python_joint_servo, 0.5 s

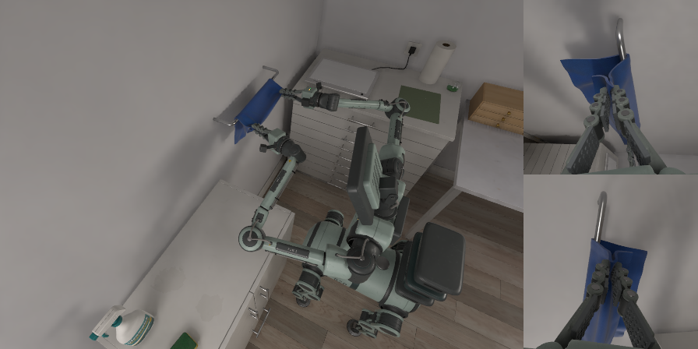R joints 136 83 -115 124 -138 53 -28, 623 -378 1131, 98 -9 -19, -19 2 -98, 5. L joints 86 15 -65 112 22 -81 153, 624 -112 1129, 91 -37 -19, 18 -7 98, 4. Torso joints 292. Camera 207 594 1901, 29 -52 -80, -88 -47 -1
right.servo_j([2.373, 1.451, -2.004, 2.163, -2.406, 0.920, -0.482])
right.gripper.move(0.005)
left.servo_j([1.506, 0.265, -1.129, 1.952, 0.391, -1.412, 2.676])
left.gripper.move(0.004)
torso.move(0.292)

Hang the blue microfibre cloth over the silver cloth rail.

right.servo_j([2.326, 1.458, -2.033, 2.172, -2.503, 0.883, -0.415])
left.servo_j([1.408, 0.254, -1.108, 1.963, 0.300, -1.396, 2.644])
left.gripper.move(0.000)
torso.move(0.294)
